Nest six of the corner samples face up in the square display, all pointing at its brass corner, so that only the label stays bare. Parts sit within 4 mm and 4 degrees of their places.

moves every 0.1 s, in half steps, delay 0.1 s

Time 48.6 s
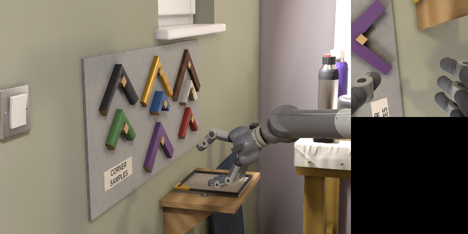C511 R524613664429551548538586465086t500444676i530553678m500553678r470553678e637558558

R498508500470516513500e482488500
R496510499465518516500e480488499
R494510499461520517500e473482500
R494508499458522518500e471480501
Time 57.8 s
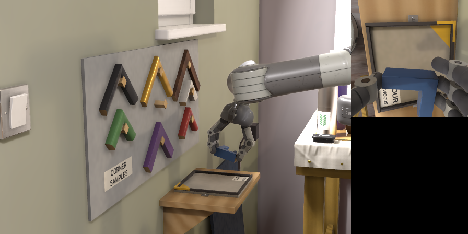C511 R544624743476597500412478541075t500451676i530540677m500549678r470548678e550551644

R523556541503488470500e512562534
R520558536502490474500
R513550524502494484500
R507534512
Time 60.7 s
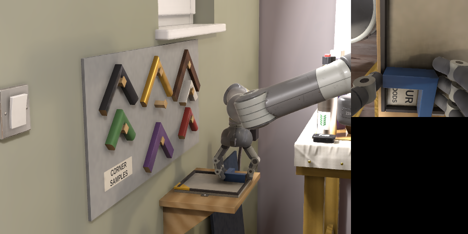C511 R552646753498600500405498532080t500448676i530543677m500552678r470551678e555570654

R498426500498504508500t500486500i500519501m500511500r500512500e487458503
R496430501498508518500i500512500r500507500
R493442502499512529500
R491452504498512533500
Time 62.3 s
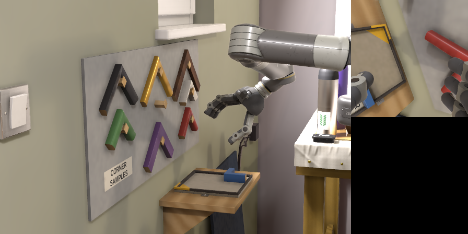C511 R541601756425565511452435559108t500433676i530565678m500565678r470564678e551523666

R481460503496512532500e515450524
R479460503496512532500e517452525
R479462503498514534500e517452523
R478460505498514534500e518458525
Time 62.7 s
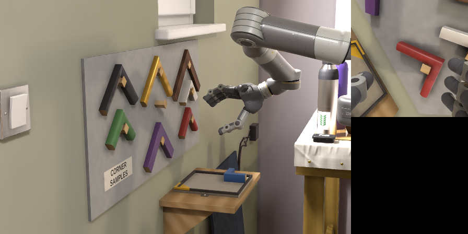C511 R535590757411541519479426564108t500433676i530565678m500565678r470564678e555509672

R478460505498512534500e518462527
R476462504498512533500
R474464504498512533500
R474466506498512533500
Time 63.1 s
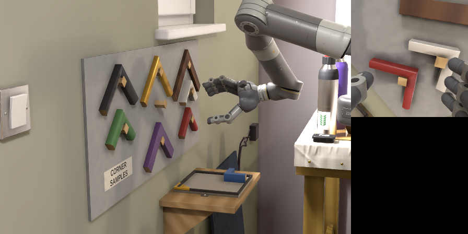C511 R530581759406518528506425566108t500433676i530565678m500565678r470564678e559501677

R474468506499510529500
R474476506500508518500
R476484506500504510500
R485492502e497504495
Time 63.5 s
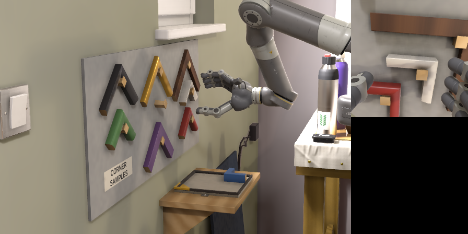C511 R524575760406501535524428565108t500433676i530565678m500565678r470564678e561498679

R497498503500500502500
hold
hold
R485500502
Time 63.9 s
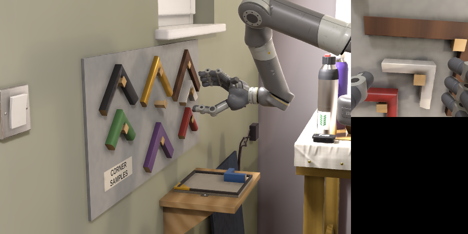C511 R523574761406499535525429565108t500433676i530565678m500565678r470564678e561499679

R470500505
R460500511
R459500515500502500500
R468500511e490514483
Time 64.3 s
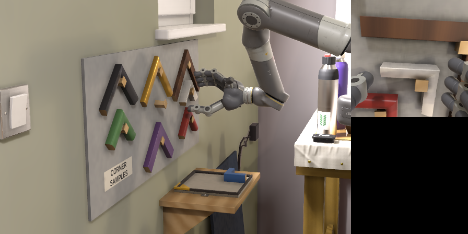C511 R516574763406499535525429565108t500433676i530565678m500565678r470564678e559501676

R480500505e493512488
hold
hold
hold
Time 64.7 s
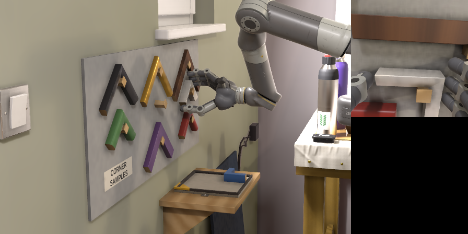C511 R512574764406499535525429565108t500433676i530565678m500565678r470564678e558502675

hold
Rt500507500i500496500m500496500r500496500
Ri500495500m500495500
Ri500495500r500495500
Rt500502500i500495500m500495500r500495500
Rt500496500i500495500m500500499r500495500
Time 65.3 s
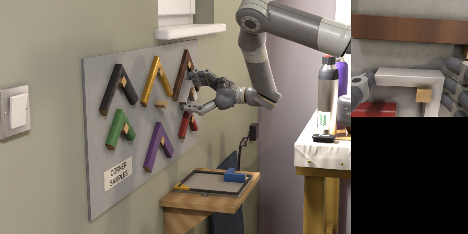C511 R512574764406499535525429565099t500438676i530559678m500560678r470560678e558502675

Rt500499500i500499500m500499500r500499500
R498500500t500506500i500498500m500497500r500498500
Rt500511500i500497500m500494500r500495500
Rt500511500i500496500
Rt500512500i500494500m500491500r500491500
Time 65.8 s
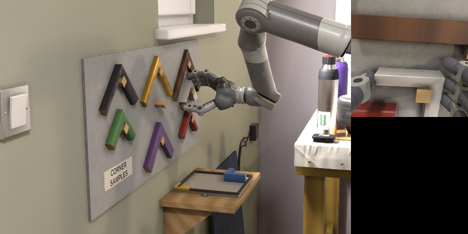C511 R512574764406499535525429565097t500439676i530556678m500560678r470560678e558502675

Ri500495500m500490500r500490500
R502492500i500496500
R502486499t500512500r500490500
R507488498t500512500
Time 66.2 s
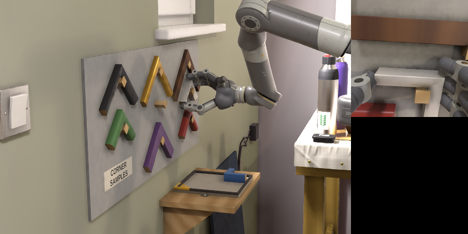C511 R512573764406499535525429565097t500440676i530550678m500559678r470559678e558501674

R511496497
R520500495t500510500i500501500m500492500r500492500
R532500489t500509500r500493500
R550502482501498496500t500508500i500502500m500493500e508488510
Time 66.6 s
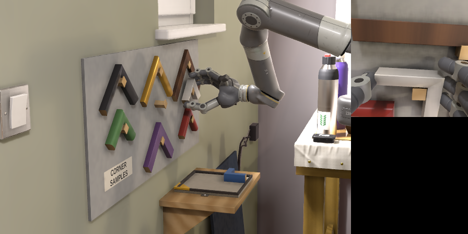C511 R516572763407499536525429565097t500439676i530550678m500559678r470559678e559500675

R564510477501494488500t500507500r500494500e508488510
R557520479501490478500e502498500
R541528485501488471500t500507500e491510485
R530534489502486467500e484524480
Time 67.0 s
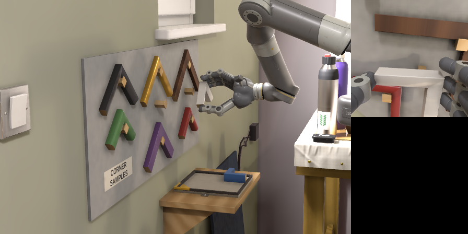C511 R528576758406511531513426566097t500439676i530552678m500559678r470559678e560498676

R525536490502486466500
R525540492502488466500
R521540491502488466500
R517540490500488465500
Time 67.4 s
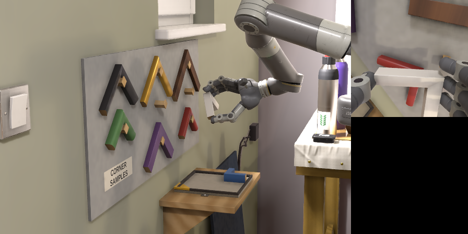C511 R534586755410537521484425565097t500439676i530552678m500559678r470559678e556505669

R516542492500488467500e481546470
R516542492502486467500e480554472
R514542493502486466500
R512544493502488466500
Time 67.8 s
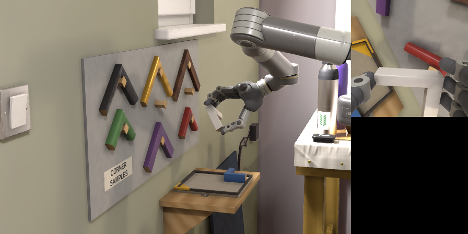C511 R538596753421560512459433561097t500439676i530552678m500559678r470559678e552516664

R512544493502488467500
R512544493502488467500e490558475
R512544495502488466500
R510546492504488466500
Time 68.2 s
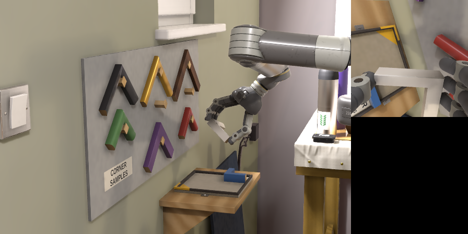C511 R541605752435576506440443556097t500439676i530552678m500559678r470559678e550525660

R510546492504488466500
R508546494502488467500e498564475
R507544496502488467500
R508546494502488466500
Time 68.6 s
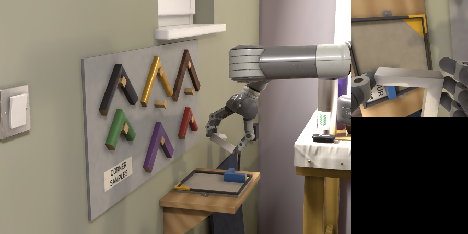C511 R543617750459591502420463548097t500439676i530552678m500559678r470559678e549541653

R506546493502488466500
R506548493502488467500
R503548495502486467500e509562488
R503548497501488469500
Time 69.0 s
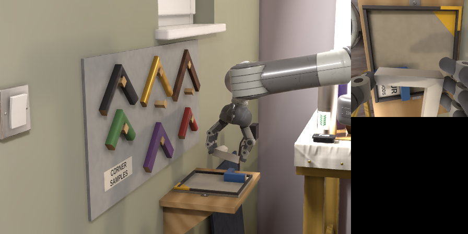C511 R545628749484599500409485539097t500439676i530552678m500559678r470559678e550554650

R503546497503490472500
R503540497502494482500
R503534497502496492500
R502518499500498498500
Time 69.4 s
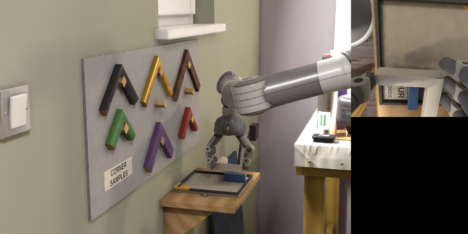C511 R546637749499600501406498534097t500439676i530552678m500559678r470559678e552562649

R500504500
hold
hold
R500504498500498500500
R502510499
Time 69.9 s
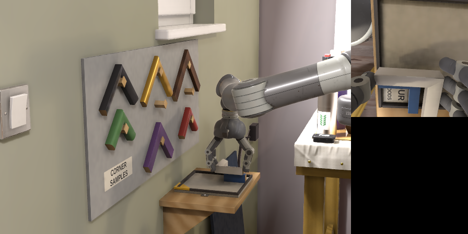C511 R546638749499600501406498533097t500439676i530552678m500559678r470559678e552562649

R502520499e505520503
R500528498
R500532500
R500528500
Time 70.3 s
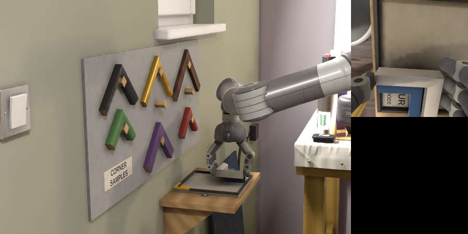C511 R546643748499600501405499533097t500439676i530552678m500559678r470559678e553566650

R500520500
R500512500
R504504501
R506500501
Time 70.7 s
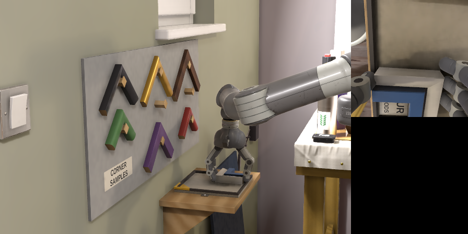C511 R546647748499600501405499533097t500439676i530552678m500559678r470559678e554567650

R507500504
R507500504
hold
hold
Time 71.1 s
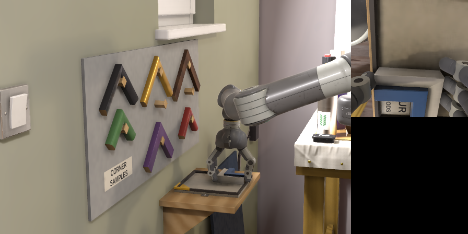C511 R548647749499600501405498533097t500439676i530552678m500559678r470559678e554567650

R502500500499500498500t500504500m500497500r500497500
R500500500t500499500m500499500r500499500
R500498500500500500500t500498500i500502500m500501500r500501500
R500496500t500497500i500503500m500503500r500503500
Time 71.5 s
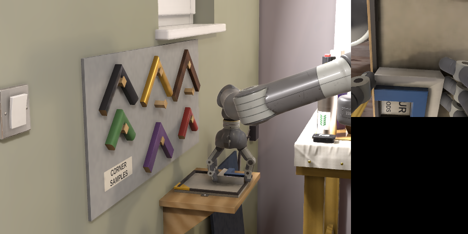C511 R547647749499600500405499533099t500438676i530552678m500560678r470559678e554567651

R500484500t500496500i500505500m500504500r500504500
R500466500t500493500i500512500m500508500r500508500e496486499
R500448500500502506500t500488500i500519500m500514500r500515500e492472498
R498438501499506514500t500487500i500517500m500513500e487456501
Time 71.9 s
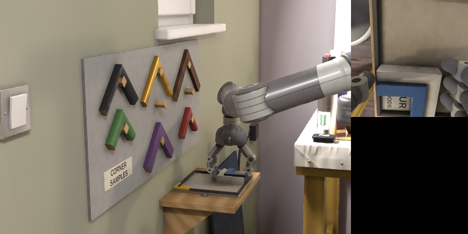C511 R547642749498600500406498533110t500433676i530560678m500566678r470565678e553564650

R498444501498510524500t500491500i500513500e486448505
R495460505498512533500t500494500m500503500e489452510
R493468504498514534500e492456516
R493468504496514534500e492454516
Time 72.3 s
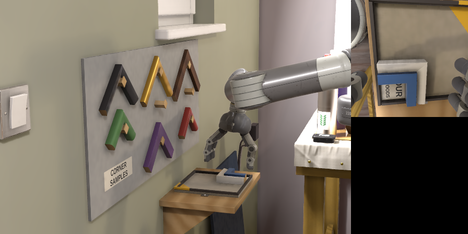C511 R546631750478598501411480540131t500423676i530576678m500577678r470576678e550553652

R491470504497512536500
R488470505497512536500
R488472507498514534500
R486472507498514534500
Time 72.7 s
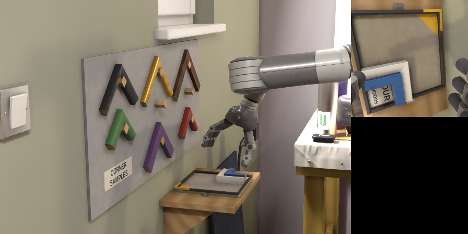C511 R543624751453588502424458549133t500421676i530577678m500577678r470576678e549542656

R484472506497514536500e501456531
R484474506495514536500e501458529
R486476507496512534500
R484476506498512534500
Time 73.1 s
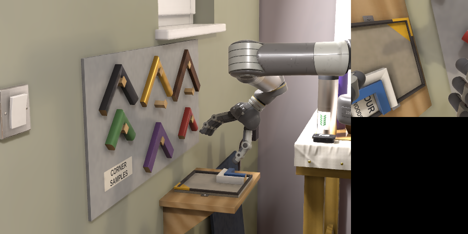C511 R540618752434575507441443557133t500421676i530577678m500577678r470576678e549535661

R482474506498514534500
R482476506497514536500e509464537
R480476507497512536500
R480478507498512534500
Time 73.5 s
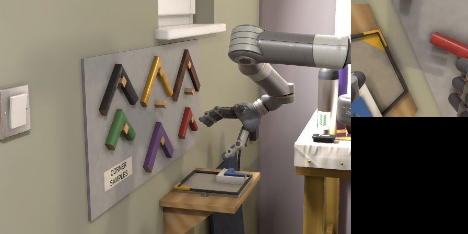C511 R535612754416552514468429563133t500421676i530577678m500577678r470576678e552524672

R479478509498514534500
R478480507497514536500
R478480507497512536500e517482549
R477482509498512534500
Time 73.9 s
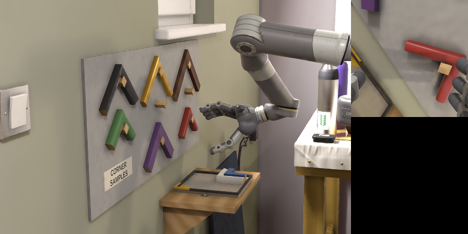C511 R529606756407527523495425566133t500421676i530577678m500577678r470576678e556518682

R475486508498512533500
R473486508499512531500
R476488506499508522500
R480492505499504514500
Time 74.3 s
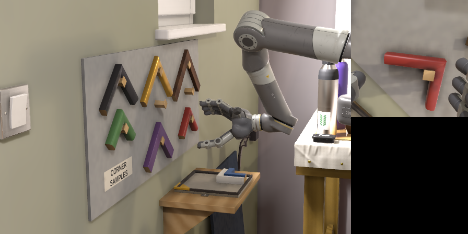C511 R524602758405505532518428566133t500421676i530577678m500577678r470576678e559516691

R489498503
R496500501500500502500
hold
hold
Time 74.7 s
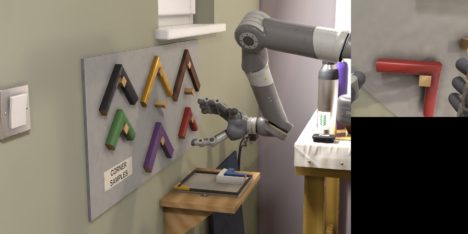C511 R522602759406501533523429566133t500421676i530577678m500577678r470576678e559517692

R487500503
R471500509
R460502513e486514474
R457500514
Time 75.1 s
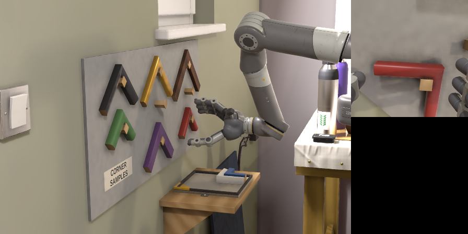C511 R516602761406501533522429567133t500421676i530577678m500577678r470576678e558519689

R467500510
R482500506
R493500502
hold
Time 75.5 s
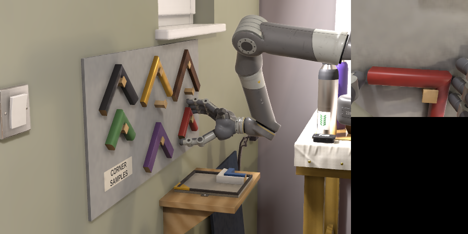C511 R511602763406501533522429567133t500421676i530577678m500577678r470576678e557520687

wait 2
Rt500506500i500497500m500495500r500495500
Ri500491500m500494500
Ri500496500m500494500r500495500
Ri500496500m500494500r500495500
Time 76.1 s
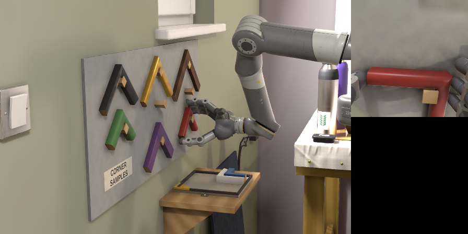C511 R511602762406501533522429567126t500424676i530573678m500573678r470573678e557520687

Rt500498500i500501499m500498500r500499500
Rt500503501i500498500m500497501r500497501
Rt500509502i500496501m500494502r500495502
Rt500513502i500494501m500492501r500492501
hold
R500492500t500512501i500495500m500489501r500490501
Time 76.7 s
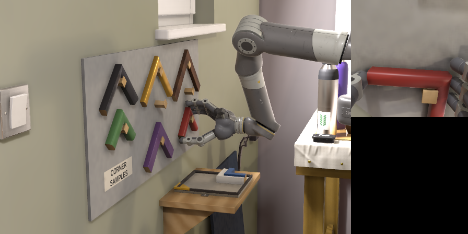C511 R511602762406501533522429566121t500427677i530566679m500571678r470571678e557520687

R500488498i500496500
R505490497t500512501m500489501r500490501
R511496497
R522498493
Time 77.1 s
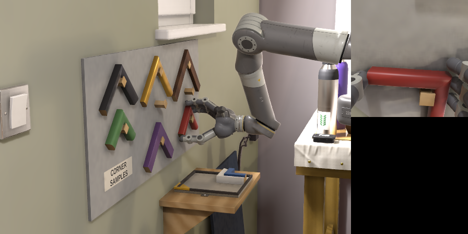C511 R512600762406501533522429567120t500427677i530562679m500571678r470571678e557518686

R533498490500500498500
R548500483500496490500e504488501
R554502481500492482500t500511501m500490501r500491501e500490492
R546506483500488473500t500510501i500501500m500491501
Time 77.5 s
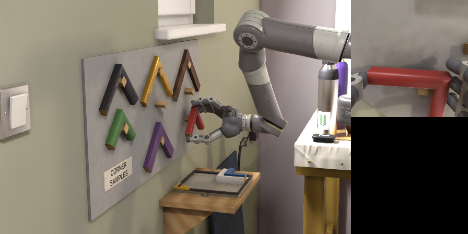C511 R519600760405504532519428567120t500427677i530562679m500571678r470571678e558516687

R534510486502486467500t500509501r500492501
R528516486502486466500
R524518485502488466500i500501500
R524520487503488464500t500509501m500492501r500493501e481522444
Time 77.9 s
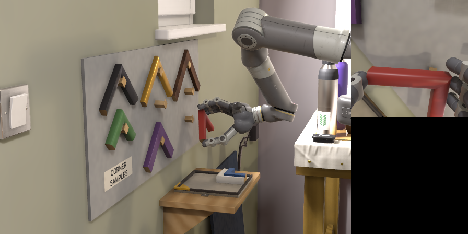C511 R528604755407529522492426567121t500427676i530563679m500571678r470571678e555516678

R520522486503486464500e482528446
R518524486500486465500e485530453
R517524490500488465500e485534451
R515526489503488464500
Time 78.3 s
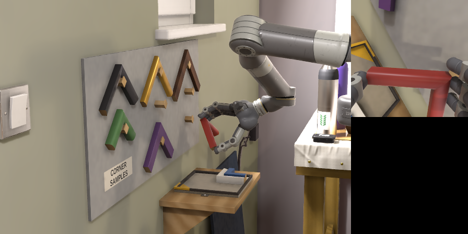C511 R533609752416553513466431564121t500427676i530563679m500571678r470571678e551522667

R514526487503486464500
R512526486502486466500
R511528488502486466500e494548459
R511530490503486464500
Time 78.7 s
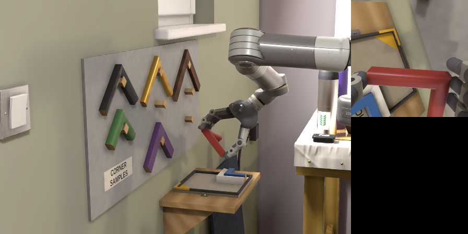C511 R536616749433574506442443558121t500427676i530563679m500571678r470571678e549531658

R511530490503488464500
R509530490502488466500
R507532489502486466500
R507532489502486466500e503550472
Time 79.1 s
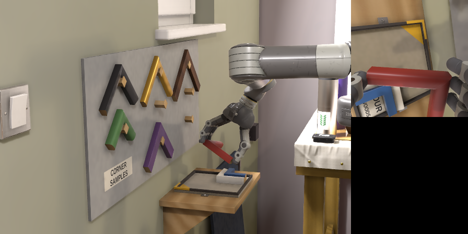C511 R539622747452588501425458551121t500427676i530563679m500571678r470570678e549539653

R504532491502486466500e505556479
R504534493502488466500
R504534493502488466500
R502534492504486466500
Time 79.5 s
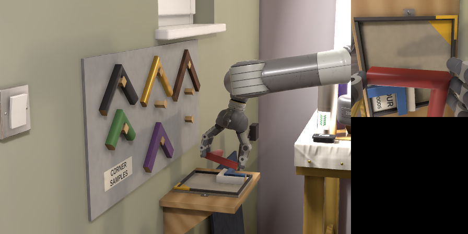C511 R541631745481598499411483541121t500427676i530563679m500571678r470571678e550552648

R501532494503488470500
R501532496501492480500
R500528498501496488500
R500516500
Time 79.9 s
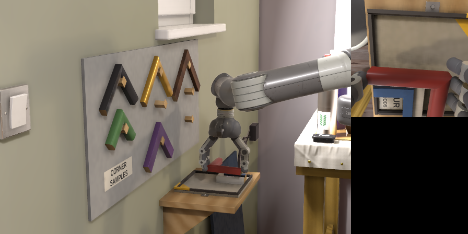C511 R541637744499600499406500534121t500427676i530563679m500571678r470571678e551557647

hold
hold
hold
R502504499500498500500e502510500
